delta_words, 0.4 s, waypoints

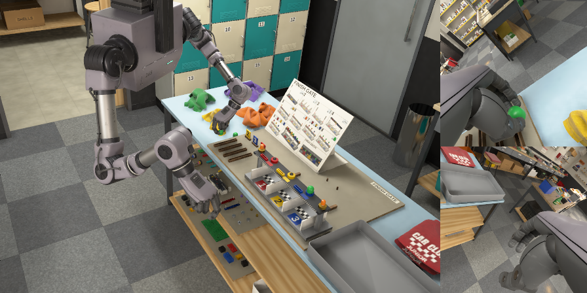R -11 879 942, 0 100 0, 86 0 -51, 43, tips 15 18 124, 23 76 125, 5 76 125, -11 40 65, -27 38 59. L 51 1130 1782, 0 100 0, 87 0 50, 17, tips 16 -31 124, 22 -62 125, 5 -63 125, -12 -41 57, -27 -39 52. Base. Camera 1203, 2 57 82, 100 -4 0

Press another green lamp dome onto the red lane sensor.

R right 0 close 1t500500500i500501500m500500500r500500500l500500500 L right 63 up 47 near 41 ccw 10 close 15t502470487i499515494m500516492r500499499l500499499 B500500500
